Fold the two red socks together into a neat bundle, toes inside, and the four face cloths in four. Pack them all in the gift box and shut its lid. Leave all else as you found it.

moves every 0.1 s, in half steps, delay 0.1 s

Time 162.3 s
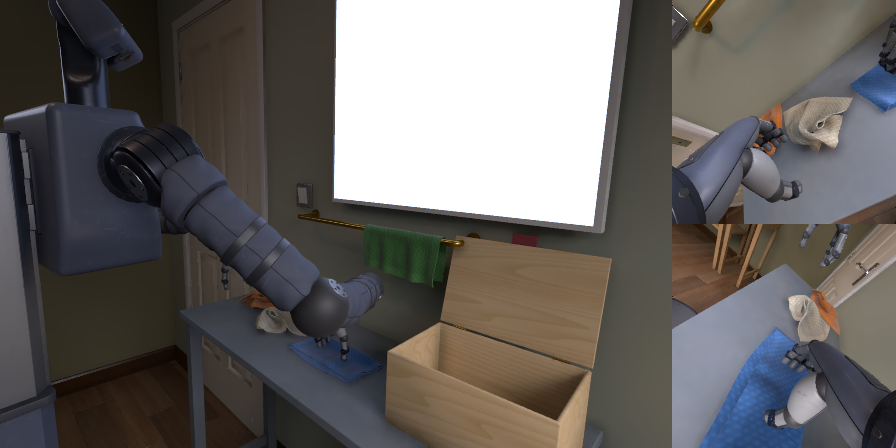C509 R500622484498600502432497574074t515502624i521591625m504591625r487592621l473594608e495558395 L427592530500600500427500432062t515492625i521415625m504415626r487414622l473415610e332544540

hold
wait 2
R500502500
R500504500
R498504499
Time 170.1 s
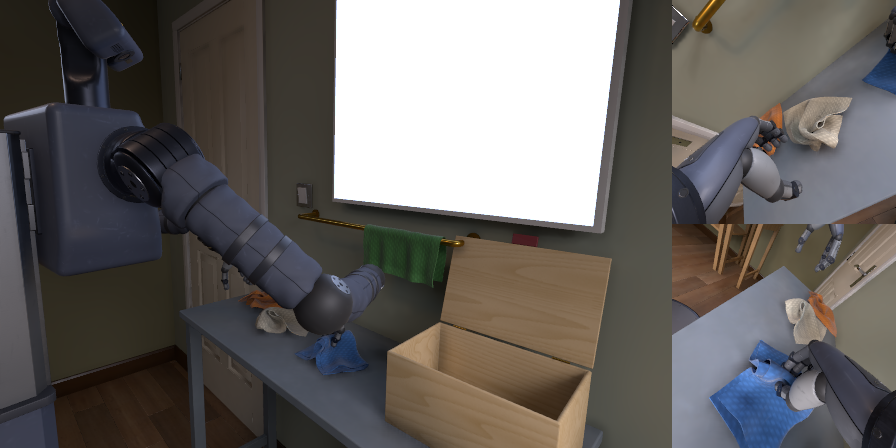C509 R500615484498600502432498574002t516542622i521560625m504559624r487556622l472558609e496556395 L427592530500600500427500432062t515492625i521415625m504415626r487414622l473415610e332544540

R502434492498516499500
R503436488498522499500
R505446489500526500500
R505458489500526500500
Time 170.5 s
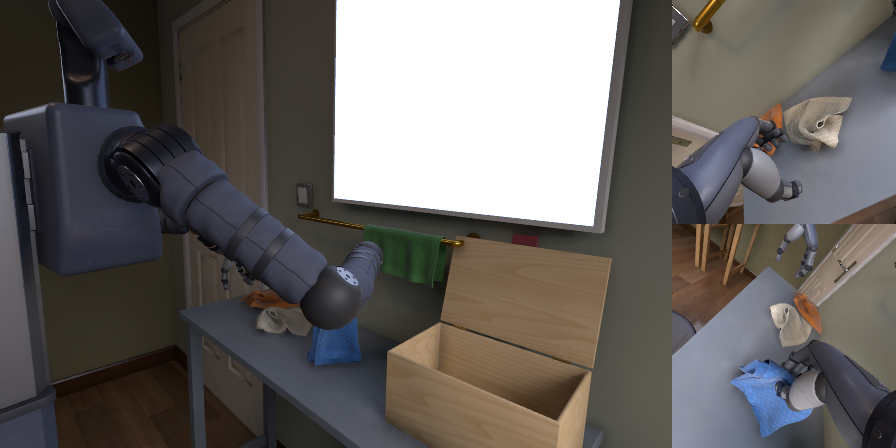C509 R501601482499600501443499582002t516542622i521560624m504559624r487556622l472558609e499552388 L427592530500600500427500432062t515492625i521415625m504415626r487414622l473415610e332544540

R508466488500526500500
R508470486498526499500
R508472486498526501500
R510474486500526500500
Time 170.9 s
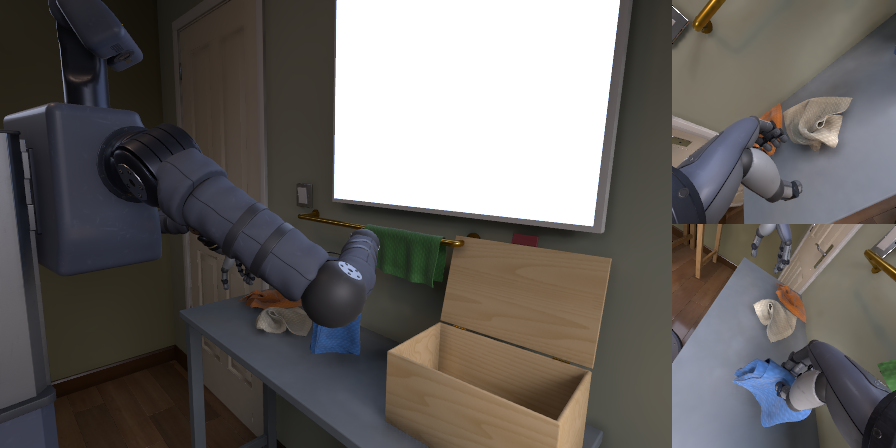C509 R502593480500600501461499592002t515542622i521560624m504559624r487556622l472558609e501548381 L427592530500600500427500432062t515492625i521415625m504415626r487414622l473415610e332544540

R511478484500526500500
R511480484498526499500
R513484485498526499500
R511488484500524500500m500497499
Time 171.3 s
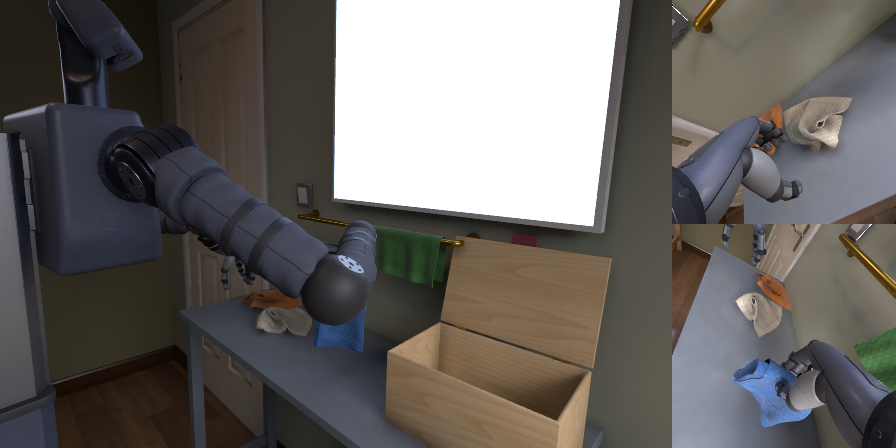C509 R505588476500600500483500599002t515542622i521560624m504559624r487556622l472558609e501543374 L427592530500600500427500432062t515492625i521415625m504415626r487414622l473415610e332544540

R511492484500524500500
R512494487498522499500
R510498488498518499500
R509498490500514500500l500499500
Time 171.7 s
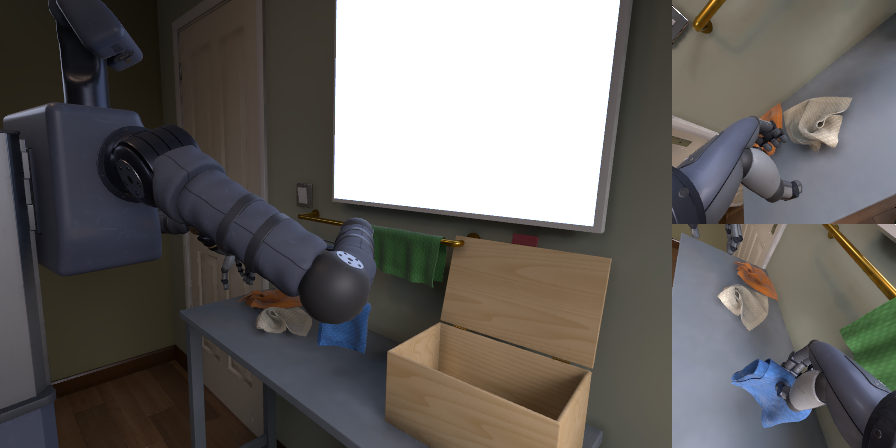C509 R507587473500600499498501600002t515542622i521560624m504559624r487556622l472558609e501542371 L427592530500600500427500432062t515492625i521415625m504415626r487414622l473415610e332544540

R504498495500508500500
hold
hold
hold
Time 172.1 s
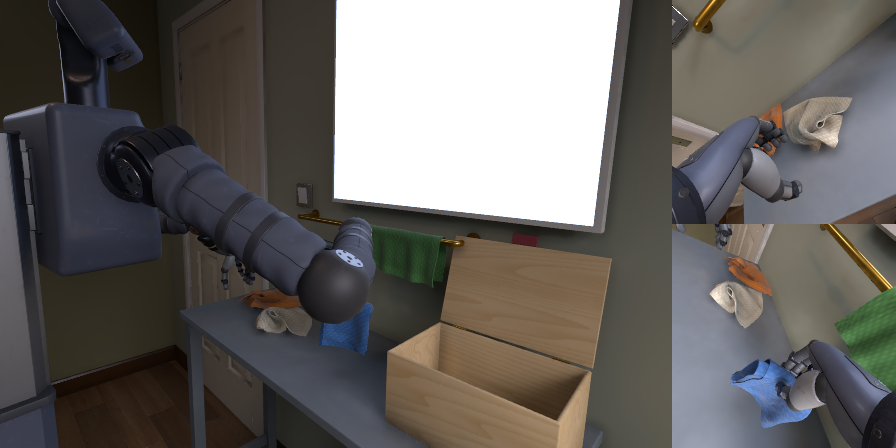C509 R508587472500600499503501600002t515542622i521560624m504559624r487556622l472558609e501541369 L427592530500600500427500432062t515492625i521415625m504415626r487414622l473415610e332544540

hold
hold
hold
R500500500
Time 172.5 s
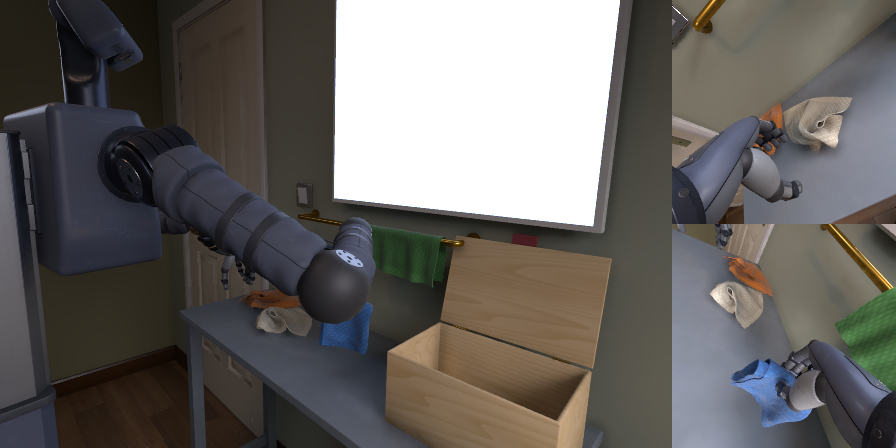C509 R508587472500600499503501600002t515542622i521560624m504559624r487556622l472558609e501541369 L427592530500600500427500432062t515492625i521415625m504415626r487414622l473415610e332544540

hold
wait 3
R504488495500506500500
R507474490500510500500
R510468488500510500500
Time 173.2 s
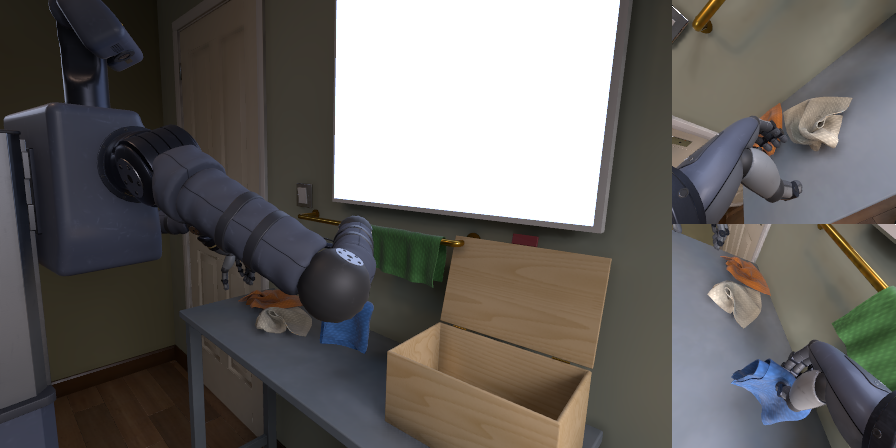C509 R509585471500600499506501600002t515542622i521560624m504559624r487556622l472558609e501540369 L427592530500600500427500432062t515492625i521415625m504415626r487414622l473415610e332544540

R512466487500510500500
R515462486500512500500
R515460484500514500500
R516458482500514500500
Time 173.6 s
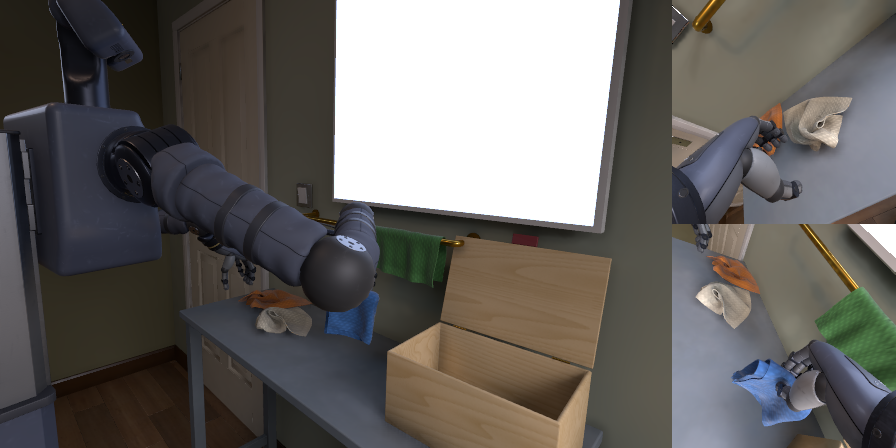C509 R512577468500600500514500599002t515542622i521560624m504559624r487556622l472558609e502536366 L427592530500600500427500432062t515492625i521415625m504415626r487414622l473415610e332544540

R519458478500514500500
R521458477501516498500
R522460475500516500500
R524462474500516500500
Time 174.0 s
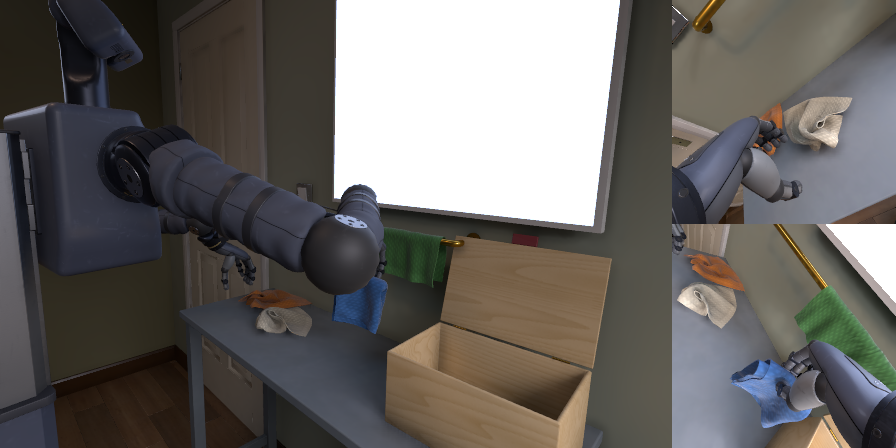C509 R516568464500600500526500597002t515542622i521560624m504559624r487556622l472558609e503528361 L427592530500600500427500432062t515492625i521415625m504415626r487414622l473415610e332544540

R527464472500516500500
R527470471500516500500
R530476467500516500500
R533482466500516500500
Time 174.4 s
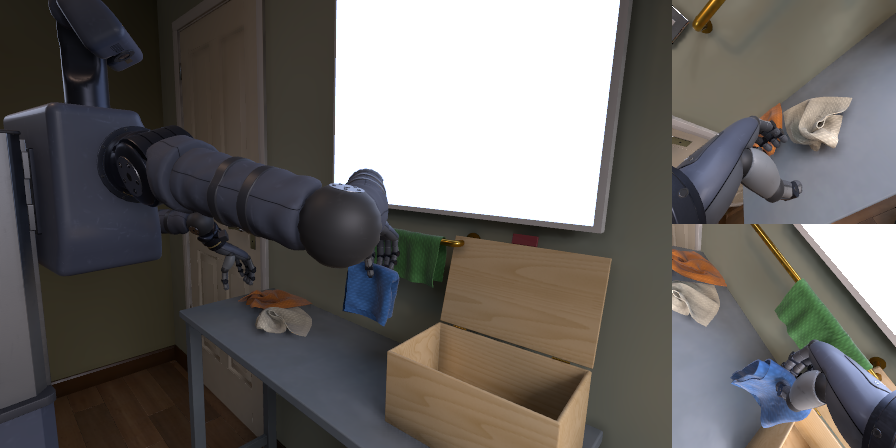C509 R522561457500600500538500593002t514542622i521560624m504559624r487556622l472558609e502519356 L427592530500600500427500432062t515492625i521415625m504415626r487414622l473415610e332544540

R536486463500518500500
R541488460500518500500
R544490457500518500500e486406485
R547492453500518500500e483416489
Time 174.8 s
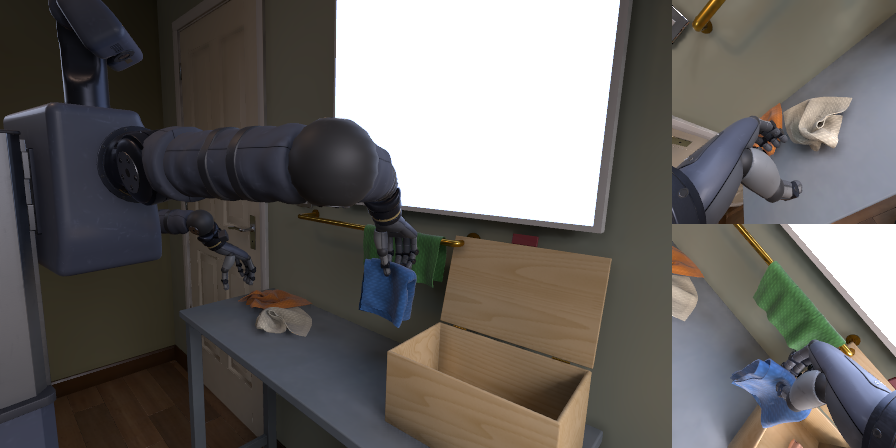C509 R531558449500600500550500587002t514542622i521560624m504559624r487556622l472558609e500502350 L427592530500600500427500432062t515492625i521415625m504415626r487414622l473415610e332544540

R550492450500518500500e480428490
R551492448500518500500e481444492
R548494450500516500500e483460493
R545496455500514500500e487474494
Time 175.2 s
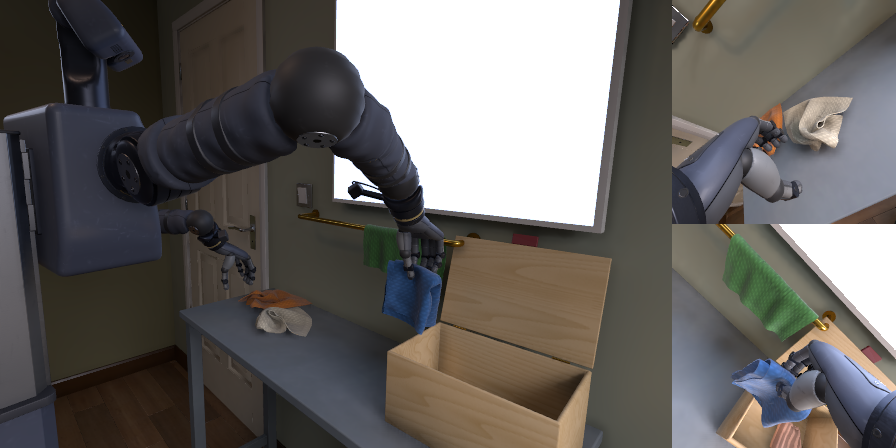C509 R542556438500600500561500579002t514542622i521560624m504559624r487556622l472558609e496486348 L427592530500600500427500432062t515492625i521415625m504415626r487414622l473415610e332544540

R542498458498512499500
R536504463498510499500
R530514467498508499500
R527532471498506501500
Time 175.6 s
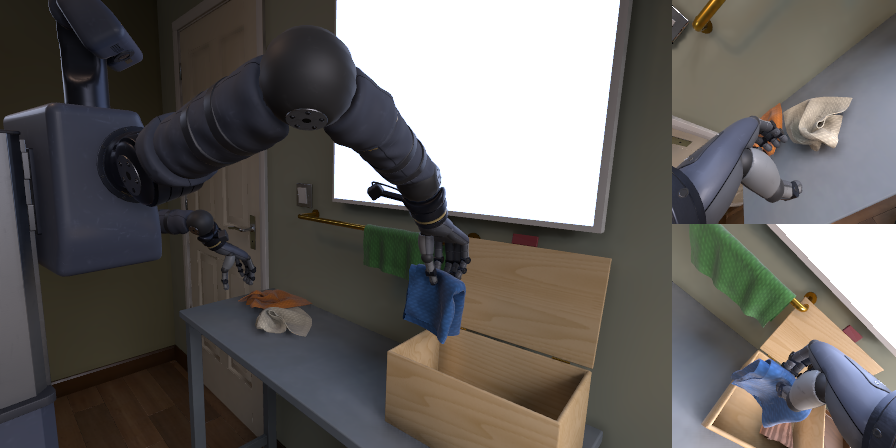C509 R550556429500600500568500573002t514542622i521560624m504559624r487556622l472558609e494481347 L427592530500600500427500432062t515492625i521415625m504415626r487414622l473415610e332544540

R524552474497504503500
R518562482494502505500
R512562489494502505500
R505558491494502505500
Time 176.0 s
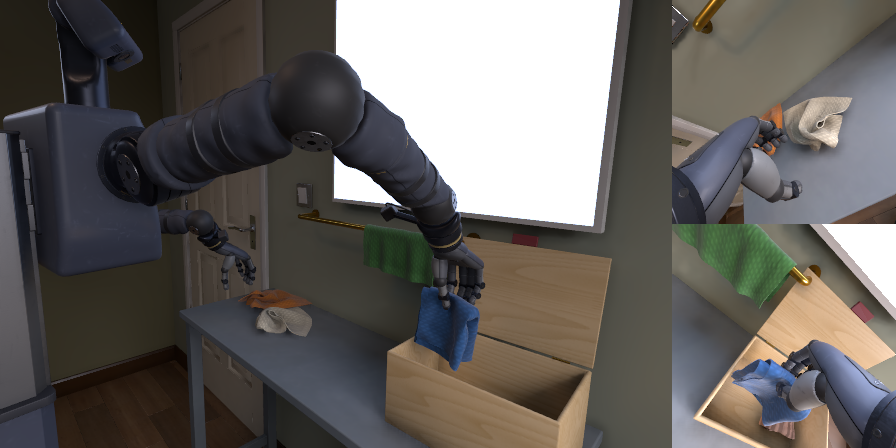C509 R555570424496600497570505571002t514542622i521560624m504559624r487556622l472558609e497489348 L427592530500600500427500432062t515492625i521415625m504415626r487414622l473415610e332544540

R498552493494500505500
R492550493494500505500
R490548491492500506500
R491546489492500506500
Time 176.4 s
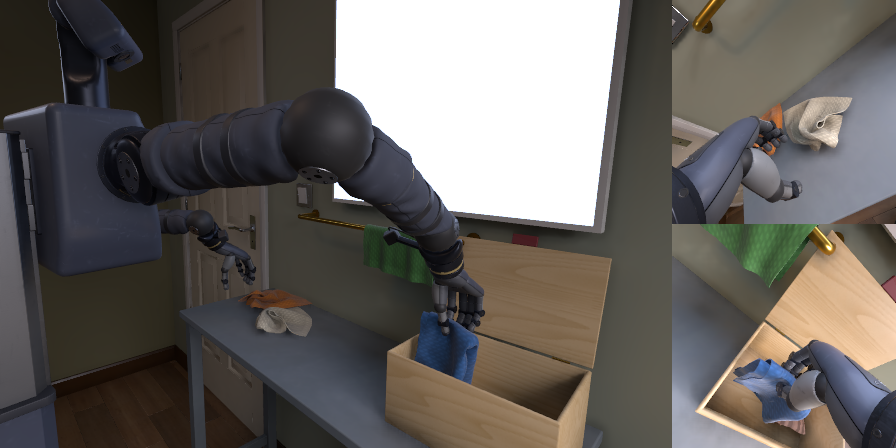C509 R554580422493599493570510571002t514542622i521560624m504559624r487556622l472558609e499495349 L427592530500600500427500432062t515492625i521415625m504415626r487414622l473415610e332544540

R491544489494500507500
R488542490494500507500
R490538491492500506500
R490532491492500506500
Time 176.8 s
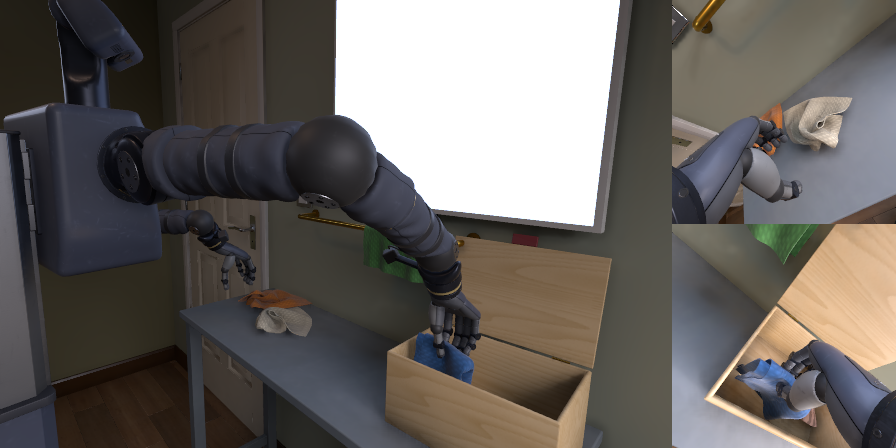C509 R552590419488598487569518570002t514542622i521559624m504559624r487556622l472558609e500501350 L427592530500600500427500432062t515492625i521415625m504415626r487414622l473415610e332544540

R490530491494500507500
R490528491494500507500
R492522491494500505500
R495512494
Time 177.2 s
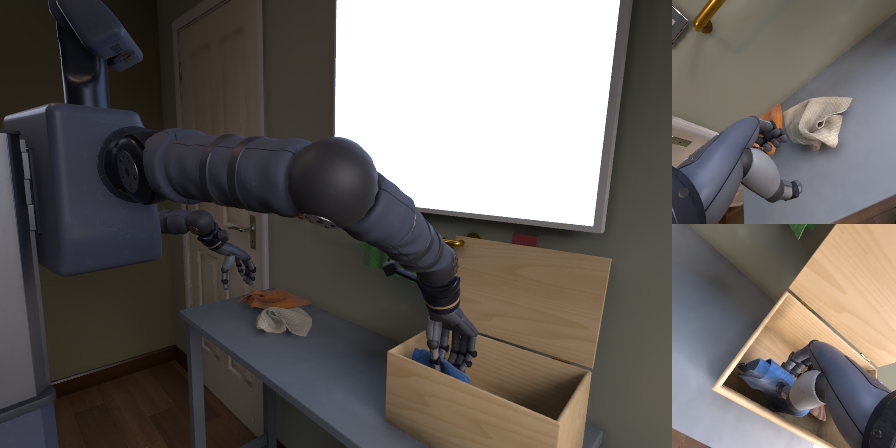C509 R550596417483597482568525569002t514542622i521559624m504559624r487556622l472558609e500507350 L427592530500600500427500432062t515492625i521415625m504415626r487414622l473415610e332544540

hold
hold
hold
hold
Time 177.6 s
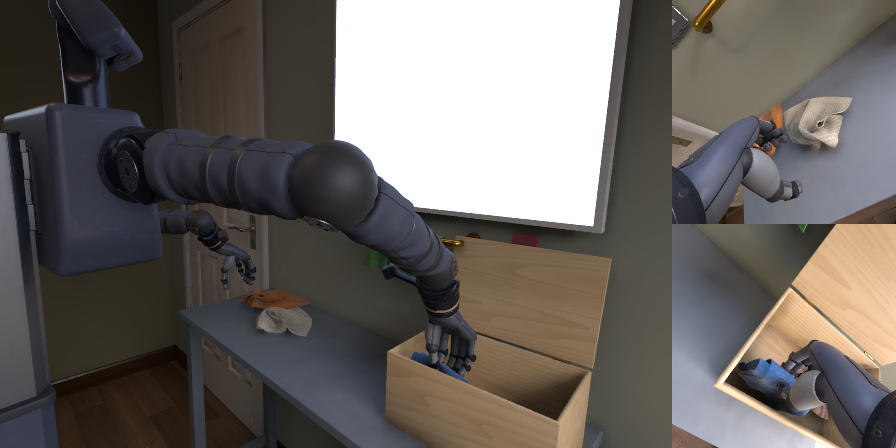C509 R549597417483597482568525569002t514542622i521559624m504559624r487556622l472558609e500507351 L427592530500600500427500432062t515492625i521415625m504415626r487414622l473415610e332544540

hold
R500500500499500502500
hold
hold
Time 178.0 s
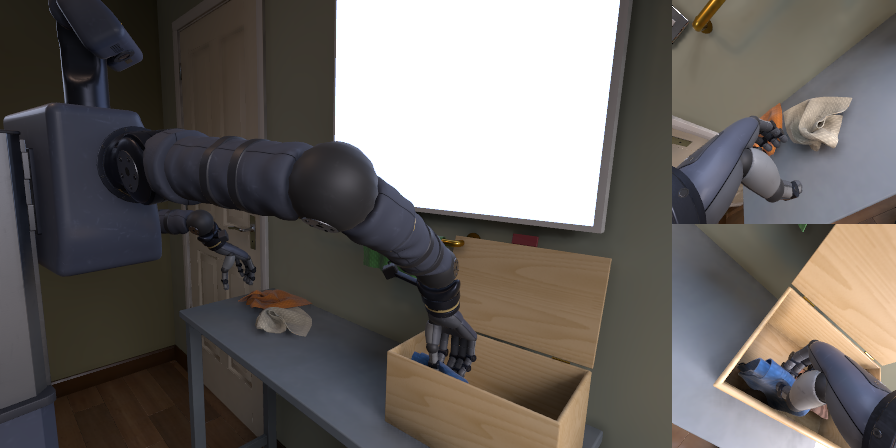C509 R549597416482597481567526569002t514542622i521559624m504559624r487556622l472558609e500508351 L427592530500600500427500432062t515492625i521415625m504415626r487414622l473415610e332544540

hold
hold
hold
R508502509
R516504515501498498500
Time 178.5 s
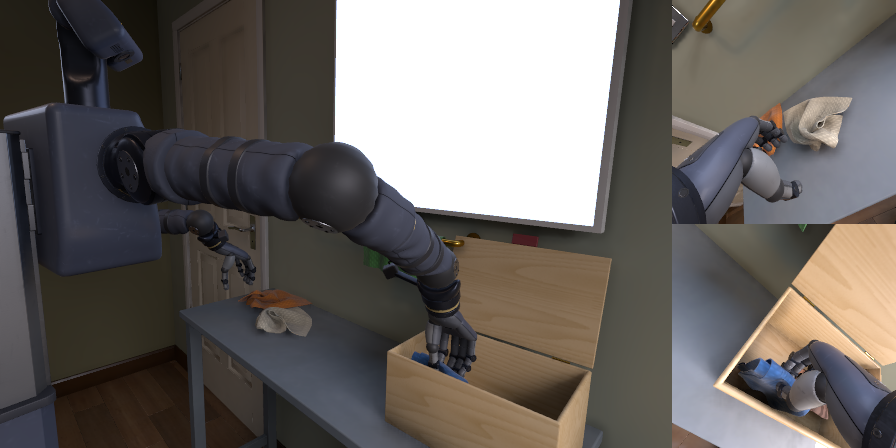C509 R549597417482597481567526569002t514542622i521559624m504559624r487556622l472558609e500508351 L427592530500600500427500432062t515492625i521415625m504415626r487414622l473415610e332544540

R522506519502494499500
R522506523502492501500
R524506524502492499500
R524506524503488497500
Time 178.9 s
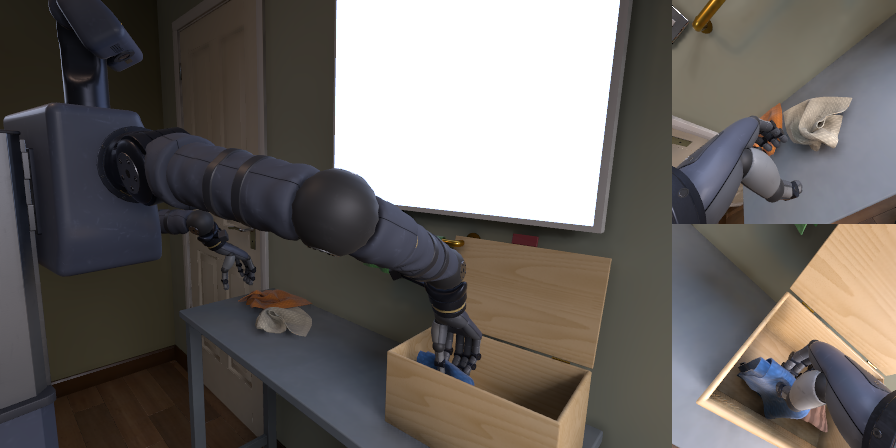C509 R554598421483597482565525572002t514542622i521559624m504559624r487556622l472558609e501516353 L427592530500600500427500432062t515492625i521415625m504415626r487414622l473415610e332544540

R522504523504486495500
R521504521504484495500
R520506518506482495500
R518506518507482496500
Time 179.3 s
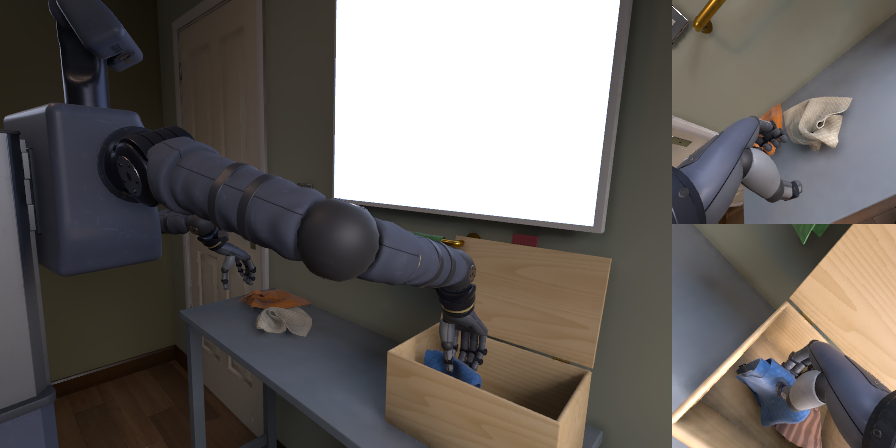C509 R559600426487598483558521579002t514542622i521559624m504559624r487556622l472558609e502524358 L427592530500600500427500432062t515492625i521415625m504415626r487414622l473415610e332544540

R514508515507484496500
R513512514508484494500
R511514512506486495500
R508516509505488497500
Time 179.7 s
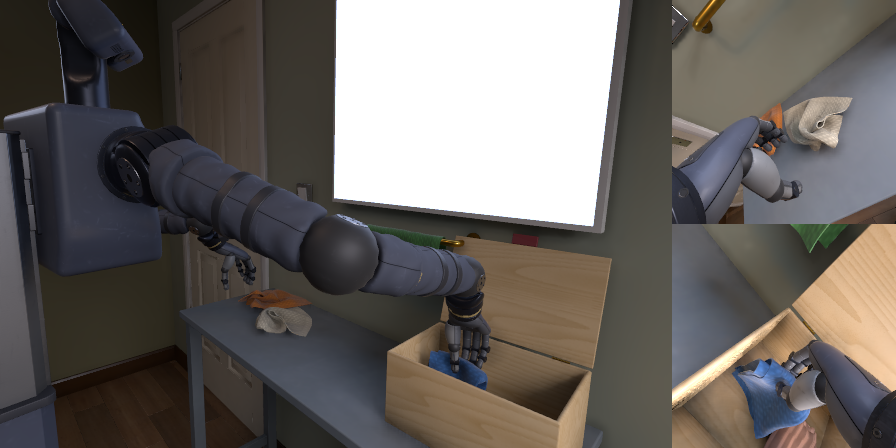C509 R563602429493599487547515587002t515542622i521559624m504559624r487556622l472558609e502529361 L427592530500600500427500432062t515492625i521415625m504415626r487414622l473415610e332544540

R507514506505490497500
R505512506505492497500
R501506502502494499500
hold
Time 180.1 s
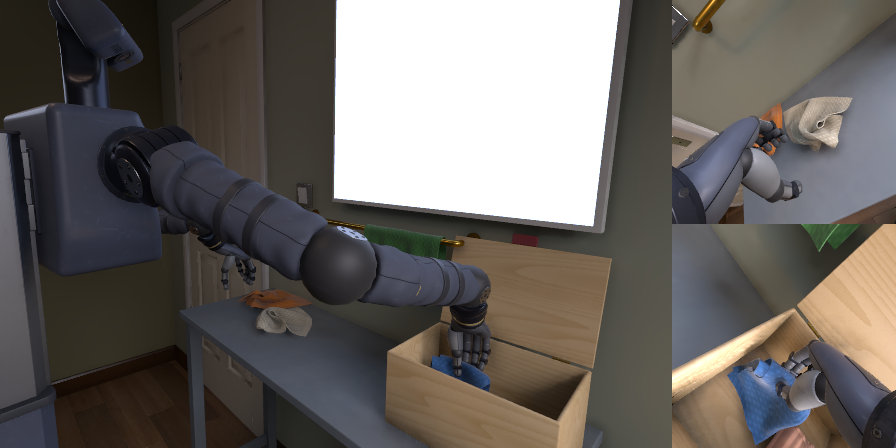C509 R565605431495599491540511591002t515542622i521560624m504559624r487556622l472558609e502533363 L427592530500600500427500432062t515492625i521415625m504415626r487414622l473415610e332544540

R500500500
hold
hold
hold
R500508500502504499500
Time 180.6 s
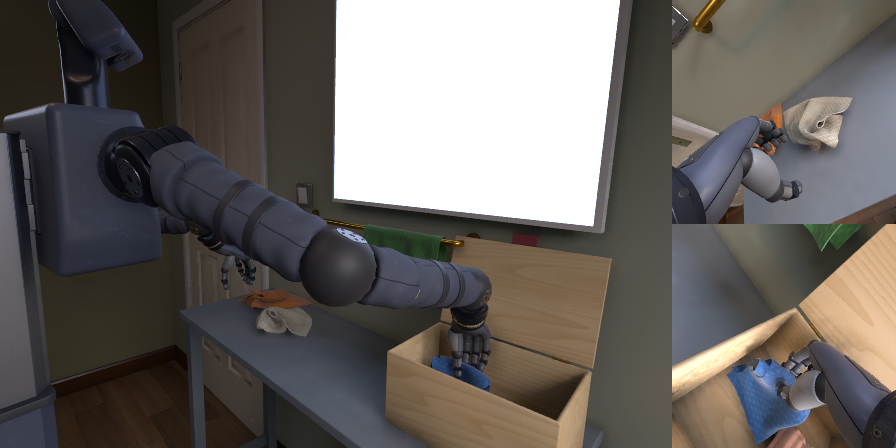C509 R565605431496599490539510591002t515542622i521560624m504559624r487556622l472558609e502533363 L427592530500600500427500432062t515492625i521415625m504415626r487414622l473415610e332544540

R502518501505508497500
R502526501507510496500
R502528501507512496500
R502526501507516496500
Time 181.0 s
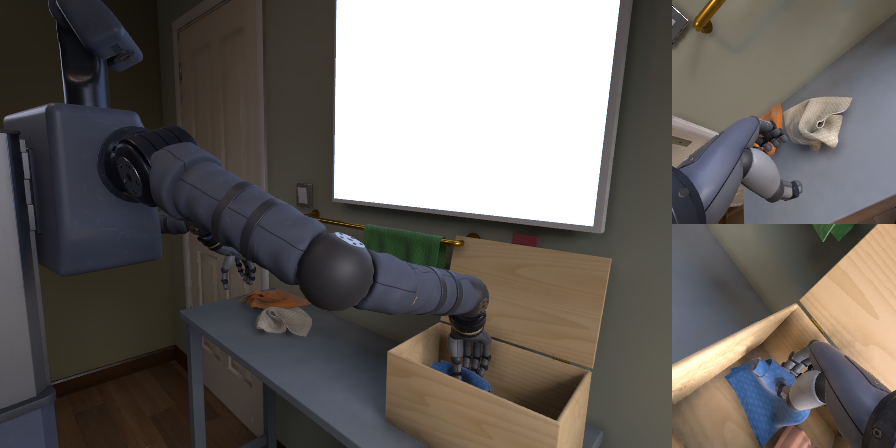C509 R565609432497600494544507590002t515542622i521560624m504559624r487556622l472558609e501535363 L427592530500600500427500432062t515492625i521415625m504415626r487414622l473415610e332544540

R501524502507516496500
R499522502506516495500
R500520500506518495500
R500516500505518497500
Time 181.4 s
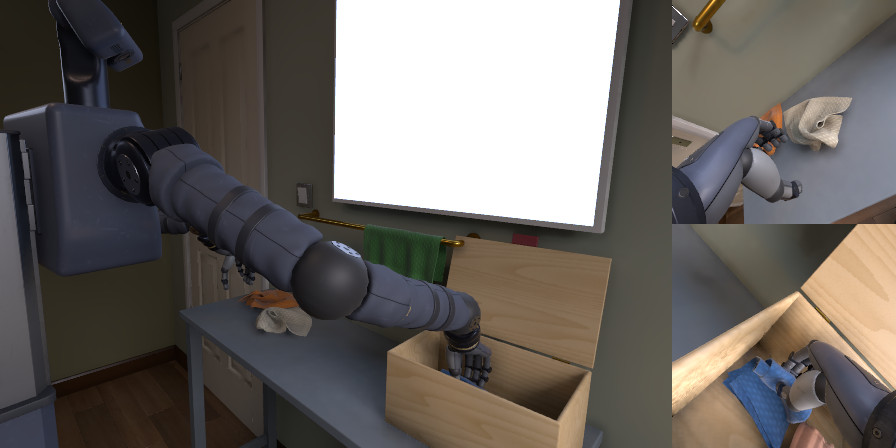C509 R565614432500600499554501584002t514542622i521560624m504559624r487556622l472558609e499537362 L427592530500600500427500432062t515492625i521415625m504415626r487414622l473415610e332544540

R500514500503516497500
R500510500503512497500
R498506499502510499500
R500502500
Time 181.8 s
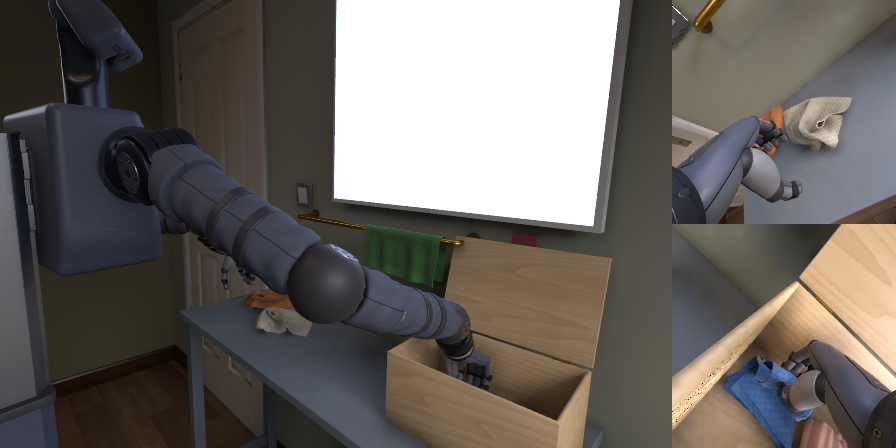C509 R566618432502600503564497577002t514542622i521560624m504559624r487556622l472558609e498538361 L427592530500600500427500432062t515492625i521415625m504415626r487414622l473415610e332544540

hold
hold
R500502500
R500504500500502500500
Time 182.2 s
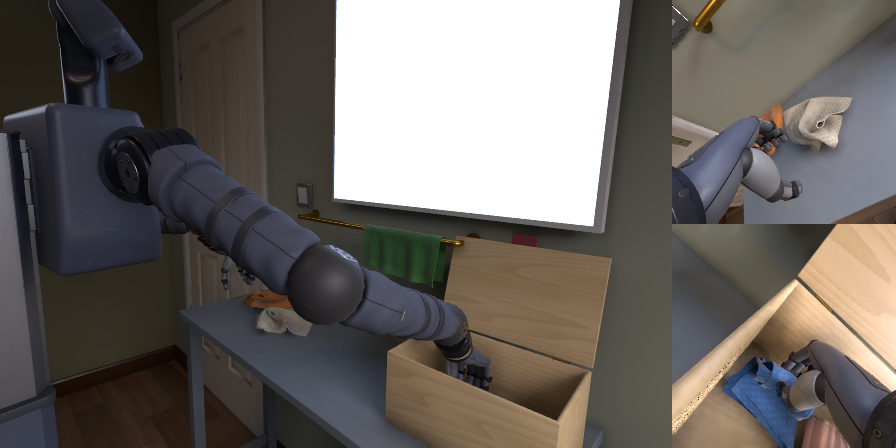C509 R566618432502600503566496575002t514542622i521560624m504559624r487556622l472558609e498538361 L427592530500600500427500432062t515492625i521415625m504415626r487414622l473415610e332544540

R498508499500504500500
R498510499500506500500
R498510499
R497508497498504499500
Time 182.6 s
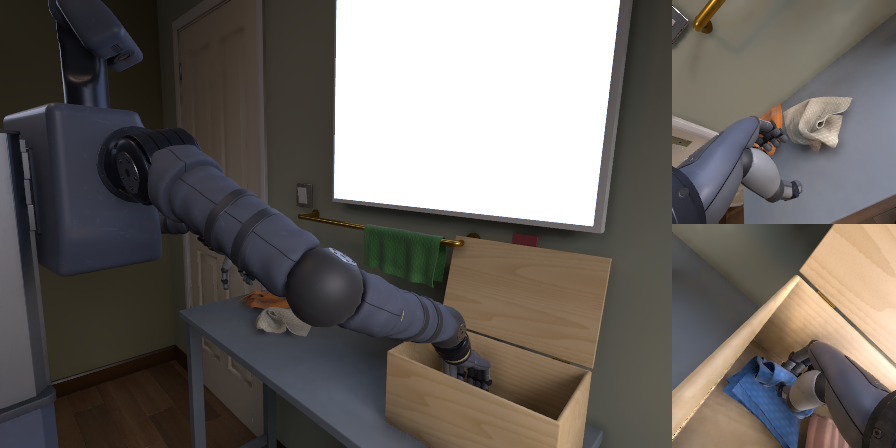C509 R565619432502600503568496573002t514542622i521560624m504559624r487556622l472558609e498539361 L427592530500600500427500432062t515492625i521415625m504415626r487414622l473415610e332544540

R493506494
R492504491498502501500
R492502491
R492502491
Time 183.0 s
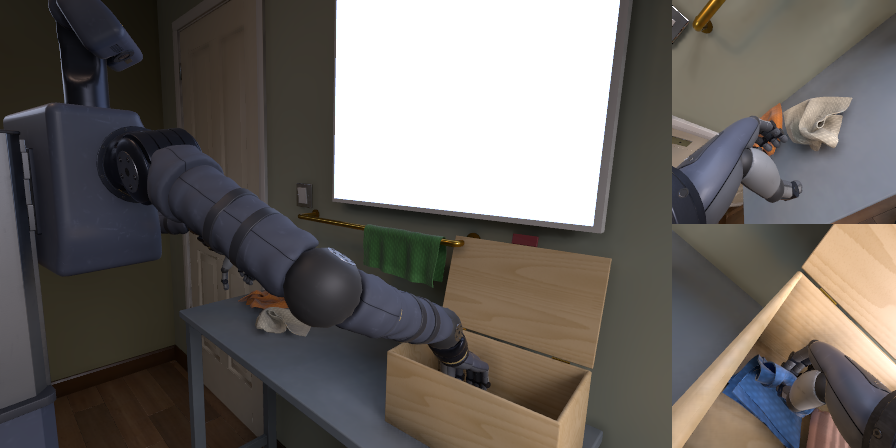C509 R564620431502600502569497572002t514542622i521560624m504559624r487556622l472558609e497538360 L427592530500600500427500432062t515492625i521415625m504415626r487414622l473415610e332544540

R492504491499500502500
R493504489
R493502489498502501500
R490502491
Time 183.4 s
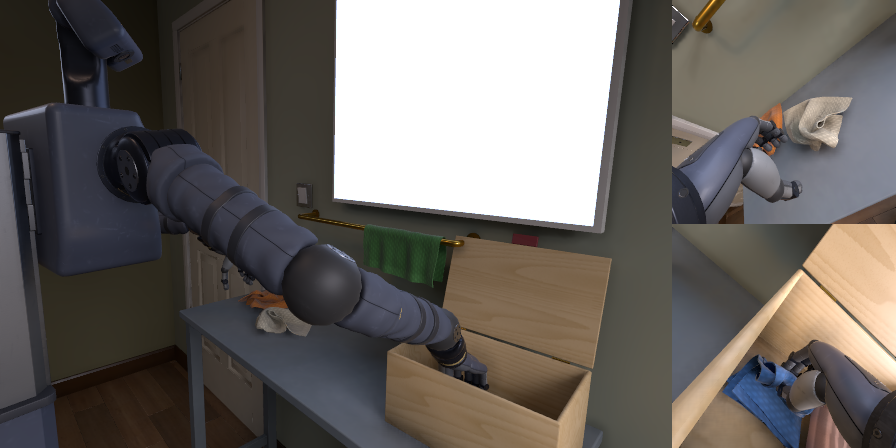C509 R563620429502600501570498572002t514542622i521560624m504559624r487556622l472558609e497537359 L427592530500600500427500432062t515492625i521415625m504415626r487414622l473415610e332544540

R490504491499500504500
R493504489
R493502489498500501500
R490502491
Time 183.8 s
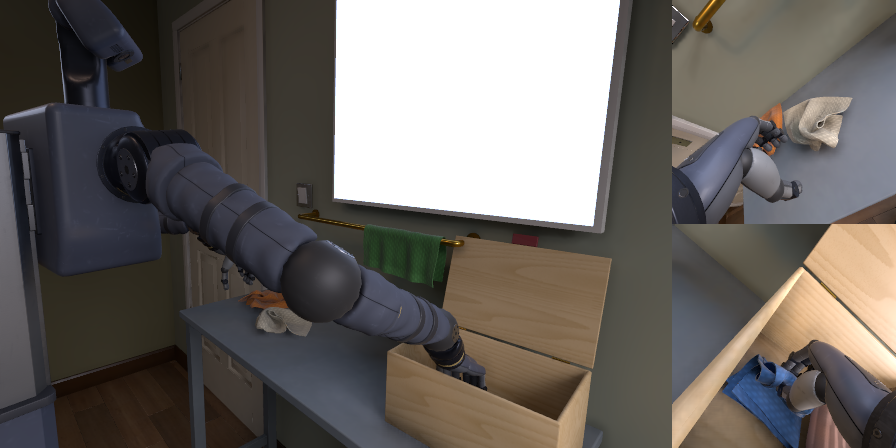C509 R561620428500600501570499571002t514542622i521560624m504559624r487556622l472558609e497536357 L427592530500600500427500432062t515492625i521415625m504415626r487414622l473415610e332544540

hold
hold
hold
R501498498
R502490501500500500500
